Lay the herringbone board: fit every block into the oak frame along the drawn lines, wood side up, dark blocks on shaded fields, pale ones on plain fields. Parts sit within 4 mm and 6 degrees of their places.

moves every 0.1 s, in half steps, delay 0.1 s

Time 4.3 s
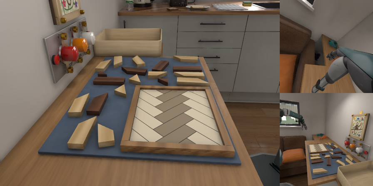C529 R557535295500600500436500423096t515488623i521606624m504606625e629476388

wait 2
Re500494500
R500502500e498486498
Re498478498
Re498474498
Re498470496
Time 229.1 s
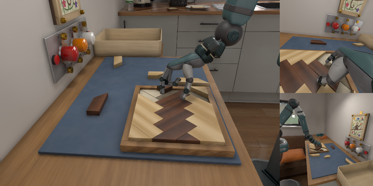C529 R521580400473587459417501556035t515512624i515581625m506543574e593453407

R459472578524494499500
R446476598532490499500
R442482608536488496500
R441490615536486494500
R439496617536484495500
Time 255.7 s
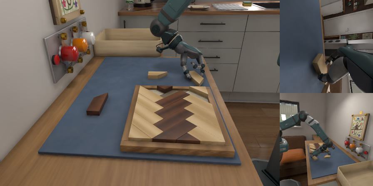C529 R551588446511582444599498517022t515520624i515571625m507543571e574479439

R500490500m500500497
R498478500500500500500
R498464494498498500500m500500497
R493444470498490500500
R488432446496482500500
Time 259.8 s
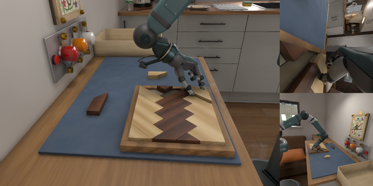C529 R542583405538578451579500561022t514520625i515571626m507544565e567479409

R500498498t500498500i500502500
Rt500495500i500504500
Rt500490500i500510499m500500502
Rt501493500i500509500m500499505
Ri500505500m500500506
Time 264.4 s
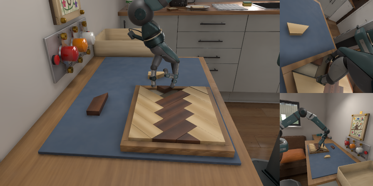C529 R515582412484595474592524531035t515512625i515581626m507544574e571473410

R494508506500502500500
R494500506
hold
R498500500
R500498500
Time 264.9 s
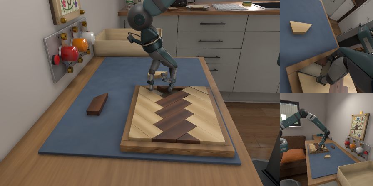C529 R514584413483595475592524530035t515512625i515581626m507544574e570475410

R502494498
R502488498500498500500
R500474498
R496464498498494502500
R484462497491478512500
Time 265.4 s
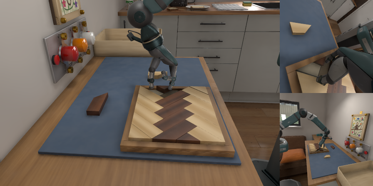C529 R514580413484595474592524531035t515512625i515581626m507544574e572472410

R470466497485460521500
R462474496483448525500
R456482496483444527500
R454486494485442529500
R454488494489440528500
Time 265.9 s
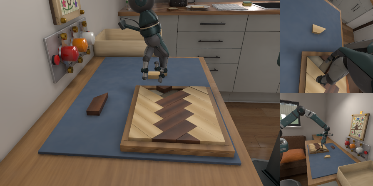C529 R505573410481586453566547559035t515512625i515581626m507544574e576468411

R456492494493440528500
R454496492495438528500
R454500492499438528500
R454504490501438528500
R454508490505440528500
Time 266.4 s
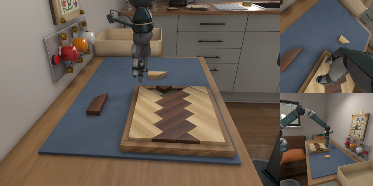C529 R491571408492580440504560580035t515512625i515581626m507544574e575468411

R453510488507440528500
R455510488511440526500
R455510488513440525500
R455510486515440525500
R455512486519440527500
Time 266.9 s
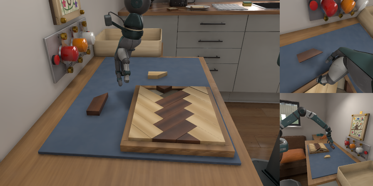C529 R480574405505585448447547571035t515512625i515581626m507544574e572472410

R457512484521442527500
R457512484523444525500
R459516484525444525500
R459516484527444527500
R461520484529446527500
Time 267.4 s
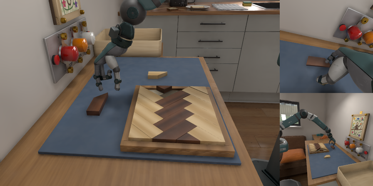C529 R469578402507595469412520542035t515512625i515581626m507544574e568477408

R463522484529450525500
R473526485523464519500
R482524491514478511500
R492516496508488506500
hold
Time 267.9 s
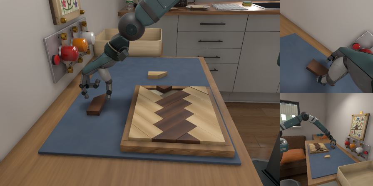C529 R461584399497600491401498511035t515512625i515581626m507544574e565482406

hold
hold
hold
R500510500498502500500t500505500i500495500
R500518502
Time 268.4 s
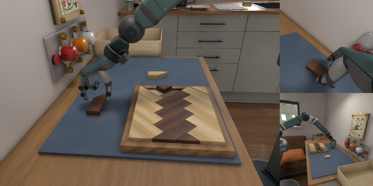C529 R461585399497600491401498511034t516513625i515580626m507544574e564483406

R500520502i500495500
R500514500t499504500i500494500
Rt499504500i500494500
R500502500t500504500i500494500
Rt500505500i500493500
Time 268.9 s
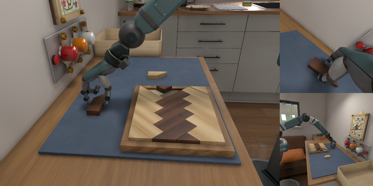C529 R461588399497599490401498512024t515519625i515572626m507544574e563484406

Rt500503499i500497499
Rt501507498i501494498m500500498
R500502500498502500500t501508498i501493498m500500497
R500500502492510502500i501492499m500500497
R502498504484522503500t500507499m500500497
R502498504476532505500m500500497
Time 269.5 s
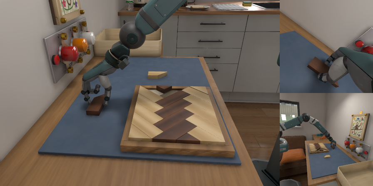C529 R462588400495599485402498519022t515520624i515571626m507544571e564484406

R502500506470538509500
R504500506465542513500m500500497
R506502506461544518500
R508504506459542522500m500500497
R508506504459538528500
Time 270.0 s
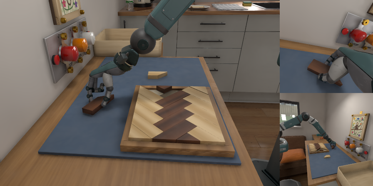C529 R462588400467584457419498558022t515520624i515570626m507544566e565482408

R508508504459534532500
R508510504459530534500
R506510504465522531500
R504506502475516525500
R502500502487508515500
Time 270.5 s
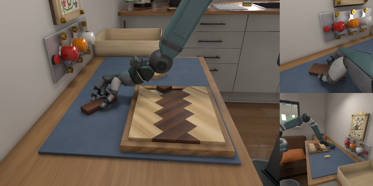C529 R462589400439558446433499574022t515520624i515571626m507544565e562487408

R500492500
R502480500
R508466502
R534452507500500498500
R565444511502502496500
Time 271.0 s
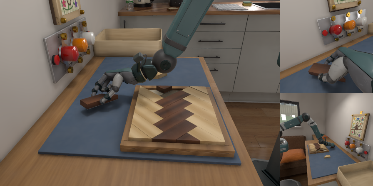C529 R467580401438557446434499575022t515520624i515570626m507544565e566481408

R587444514502502496500
R599454518504502496500
R609474517504502494500
R615492517504502494500
R619502519504504494500
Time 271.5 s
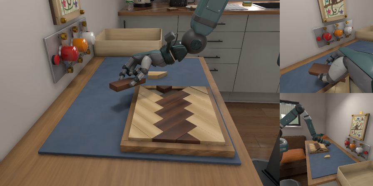C529 R495573407439561449436500577022t515520624i515570626m507544565e580463410

R621508521504504494500
R619516519504504494500
R609522515504504494500
R577526511502502494500
R542528506502502496500
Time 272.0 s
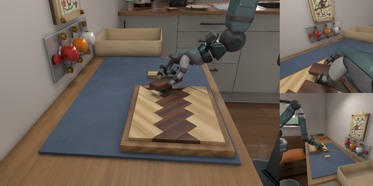C529 R520577411440564453439501579022t515520624i515570626m507544565e586458413

R518520503
hold
hold
hold
hold
hold
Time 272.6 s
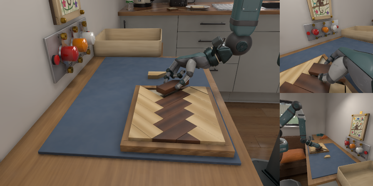C529 R523579411440565453439501579022t515520624i515570626m507544565e584460413

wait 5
R500500498
Rt502507499m500501499
hold
hold
R502498502494504504500
R502498502490506508500
R500502502494504506500
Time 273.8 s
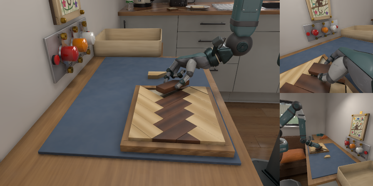C529 R523579411437561452441502581022t516520624i515570626m507545564e583461413

R500504502
R500506500
R500512500
R500514500
R500512500
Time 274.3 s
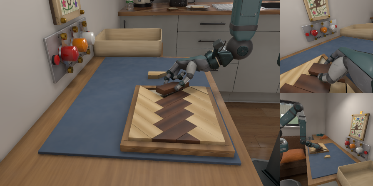C529 R523581411437561452441502581022t516520624i515570626m507545564e580463414

R500510500
R500510500t499507499i501492498
R500506498498500500500
hold
R502502498
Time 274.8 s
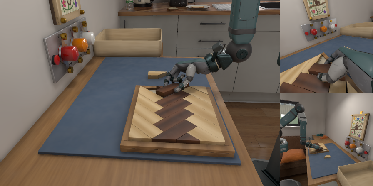C529 R523583411436560452441502581022t517521624i515571625m507545564e579465414

hold
Rt497506499
hold
R500500500
R500488500
R500478500
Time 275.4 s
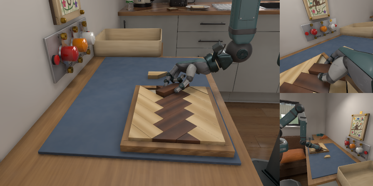C529 R523582411436560452441502581022t515520624i515571625m507545564e580464414

R500482500
hold
hold
Rt502507499
hold
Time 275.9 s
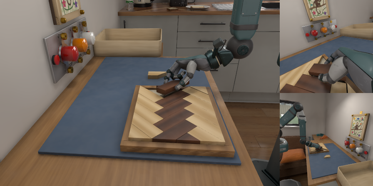C529 R523580411436560452441502581022t514520624i515570625m507545564e582462413

hold
hold
hold
hold
R494486508500502500500
R485474521500504500500
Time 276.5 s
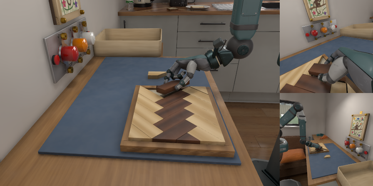C529 R522579412436560452441502581023t515520624i515570625m507545564e583461414

R476472553502512502500
R474482585502518502500
R490498597504520502500
R514514592504520502500
R531536575504518500500
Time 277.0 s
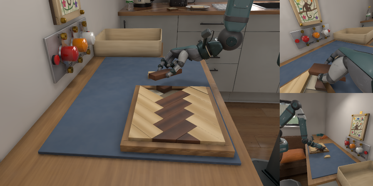C529 R520577433428560465455499590023t515520624i515570625m507545564e585460422

R536554555502514500500
R525554531
R511544514500504500500
R504528504
R502516500
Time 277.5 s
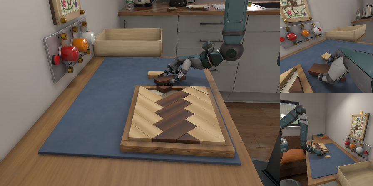C529 R524588439427561469460499592023t515520624i515570625m507545564e577471429

hold
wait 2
Rt500504500i500496500
R500498500t500501500i500499500
Rt500498500i500502500
R500496500t500496500i500504500
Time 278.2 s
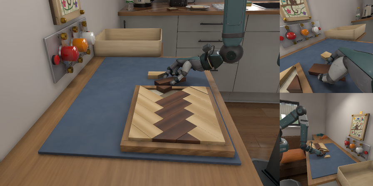C529 R524589439427561469460499592025t514518624i515572626m507545564e576471430

R500488500502498496500t500490500i500512500m500499502
R498482500504496492500t500490500i500513500m500499505
R498480500506494490500t501493500i500509500m500499507
R498484500506494490500t501498500m500500506
R500490500504496492500m499500505
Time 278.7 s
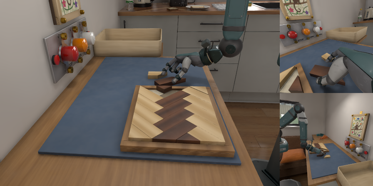C529 R524585439433567469457498590040t515509625i515584626m507544572e582465428

hold
hold
Rm500500501
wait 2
R502510500498502506500t500504500i500496500
R504520498496504510500
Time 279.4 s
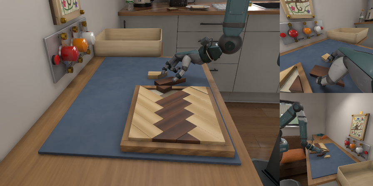C529 R524585439432567469457498590039t515510625i515584626m506543574e582465428

R502520498t500504500i500496500
R500516500t500504500i500495500
R500508500i500495500
Rt500503500i500495500
Rt500504500i500494500
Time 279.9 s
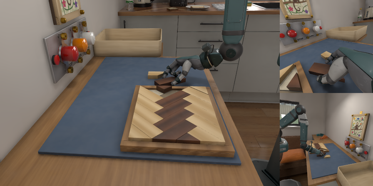C529 R524589439430564469458498591030t515515625i515577626m506543574e578470429

Rt500504500i500494500
Rt500504500i500494500
Rt500504500i500493500
Rt500501500i500498500
Rt500504499i501495499m500500499
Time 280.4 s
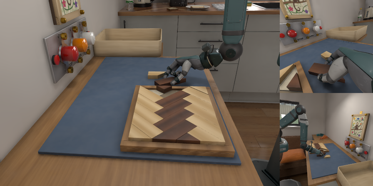C529 R524588439430564469458498591023t515518625i515570626m506543574e578469429

R500496500t500507499i501493498m500500497
R500492500
R500480500t500509499i500492498m500500497
R500470496t501509499m500500497
R499462482498496500500t501508499m500500497
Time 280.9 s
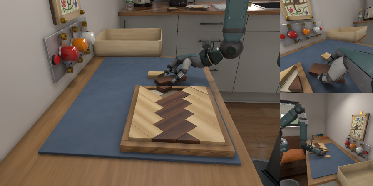C529 R524584438430564469458498591022t515519625i515569625m506544570e581466428

R498460464498492498500m500500497
R494466446500486498500
R493476432500482498500m500500497
R493490416498480498500
R490498406498478498500
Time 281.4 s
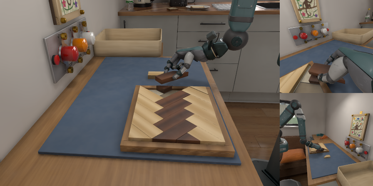C529 R523577421437565458445500584022t515519625i515569625m506544566e587458418

R493506424498482496500m500501499
R496508450500488498500
R499506476500494500500
hold
hold
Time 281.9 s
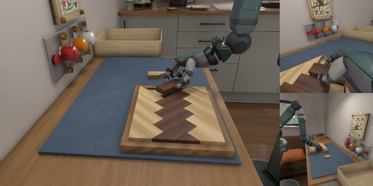C529 R523579412441566453439501579023t515519625i515569625m506544565e585459413

hold
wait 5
R498500500504498500500
R496502500506496500500
hold
R500504500502498500500
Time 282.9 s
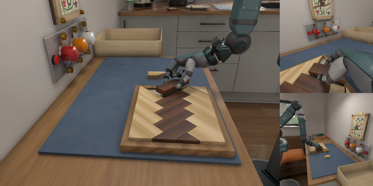C529 R522579412442567454437499578023t515519625i515569625m506544565e585459413

R500512502
R500518502
R500516500500500500500
R500508500
R500504500
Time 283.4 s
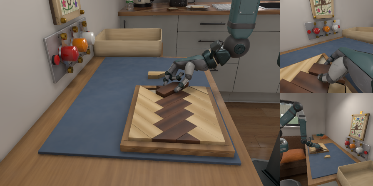C529 R522582412442567454437498578023t515519625i515569625m506544565e582462414

R500504500
R500502498
R500502496498500500500
Rt498507499i501494499
Rt498506499m500500501
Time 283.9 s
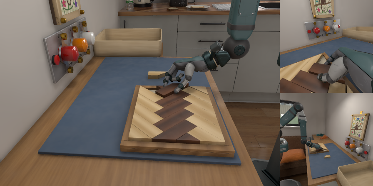C529 R522583411442567454437499578022t516519625i515569625m506544565e581463413

hold
Rt499507499i502492499
Rt499506499i501494499
R500500500t500502500i500498500
Rt500499500i500501500
Rt500496500i500503500
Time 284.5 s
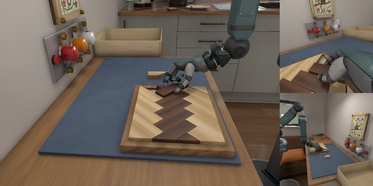C529 R522583411442567454437499578024t516519625i515571626m506544566e581462413

R500500500t500495500i500505500
Rt500490500i500512500m500499504
Rt499492500i500509500m500499505
Rt499496500i500505500m500500506
Rm500500505
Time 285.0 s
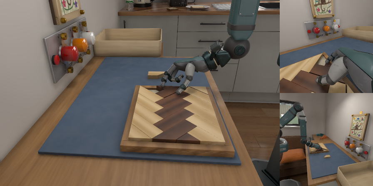C529 R522583411442567454437499578038t516510625i515581626m506543571e581462413

hold
Rt499501500
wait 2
R500486506t499497500i500503500
R501472516502504502500
R502466548504510504500t500499500
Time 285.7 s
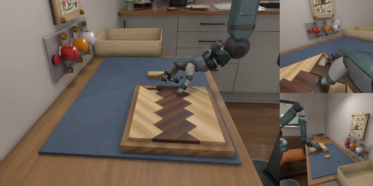C529 R522581412442567454438499578039t515509625i515583626m506543574e584460414

R503470580506518506500t500501500
R504480606506522508500
R507492616508526510500
R505502622510526510500
R505510624510526508500
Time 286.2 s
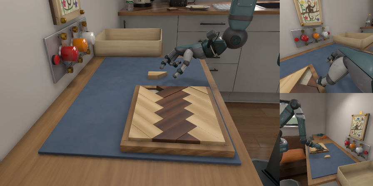C529 R523575436430565470453490588040t515509625i515584626m506543574e587460425

R507520620510524506500
R507526610510522506500
R505530580508514504500
R504528546504508502500
R503518520502504502500
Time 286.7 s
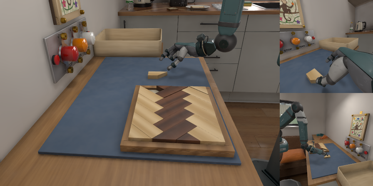C529 R523582463424563487469481593040t515509625i515584626m506543574e583469439

R502506508
hold
hold
hold
R500514500
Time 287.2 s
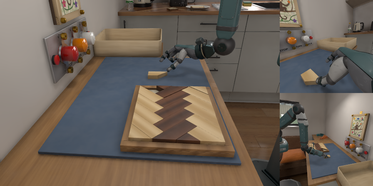C529 R524583464423563488470481593040t515509625i515584626m506543574e583470440

R500526500498500500500
R498528500
R498520502
R496512508500502500500
R493504516
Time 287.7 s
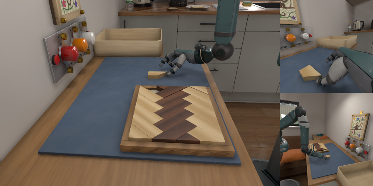C529 R523588465423563489471482594040t515509625i515584626m506543574e579475442

R491500522500504500500
R489500526
R489500526500504500500
R487500525
R483500523
